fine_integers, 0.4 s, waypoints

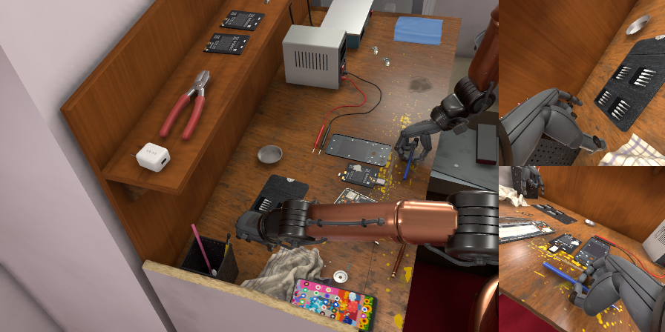R 461 -140 3, 5 47 -88, 100 -5 3, 0, tips 15 29 90, 16 46 92, 5 37 55, -9 35 49. L 735 207 49, 15 -5 -99, -96 25 -15, 47, tips 13 2 104, 13 -80 105, 5 -37 62, -8 -34 55. Camera 410 752 962, 33 -59 -73, -93 -35 -13
46074,-13997,337,-20003,-19196,-5333,0,1524,2910,9004,1564,4563,9166,515,3742,5525,-853,3497,4936,73458,20655,4924,-18591,24151,-1950,4728,1269,158,10444,1300,-7990,10499,517,-3670,6214,-849,-3391,5543

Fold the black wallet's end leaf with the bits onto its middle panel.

46089,-13982,363,-20004,-19194,-5335,933,1504,2384,9016,1464,5463,9166,514,3743,6073,-853,3397,5336,73459,20658,4931,-18592,24149,-1950,4747,1276,183,10414,1305,-7995,10497,515,-3671,6225,-850,-3391,5466
